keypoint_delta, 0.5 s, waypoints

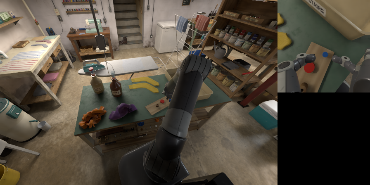R 331 820 702, 28 88 39, 81 0 -59, 47, tips 0 -36 158, 30 125 157, 0 35 160, -30 125 157. Camera 899, 0 73 68, 100 0 0

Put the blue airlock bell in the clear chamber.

R506502499497500503504499496t500500500i500501500m500501500r500500501
